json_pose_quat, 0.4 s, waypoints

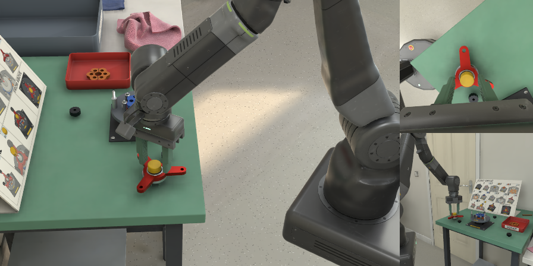R 432 203 894, 0 0 -100, 100 9 0, 44. Base. Camera -81 912 1705, 38 -66 -64, -85 -52 3
{"arm": {"position": [0.432, 0.203, 0.894], "rotation": [0.001, 0.676, 0.737, -0.002], "gripper": 0.044}, "base": [0.000, 0.000, 0.000]}

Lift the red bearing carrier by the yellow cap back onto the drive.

{"arm": {"position": [0.433, 0.203, 0.888], "rotation": [0.001, 0.676, 0.737, -0.003], "gripper": 0.022}}
